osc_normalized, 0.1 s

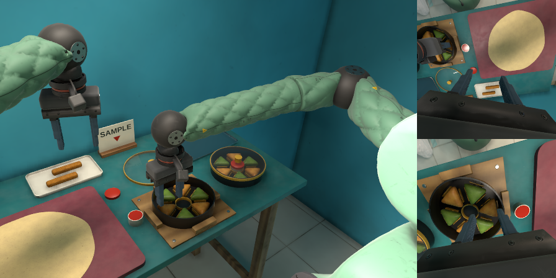R 579 246 64, 0 0 -100, -38 93 0, 48. L 581 448 260, 0 0 -100, 0 100 0, 60. Camera -100 371 682, 81 -26 -53, -27 -96 6

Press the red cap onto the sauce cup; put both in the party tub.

[0.007, -0.047, 0.119, 0.000, 0.000, 0.000, 0.14, 0.003, -0.002, -0.011, -0.002, 0.002, -0.014, -0.10]
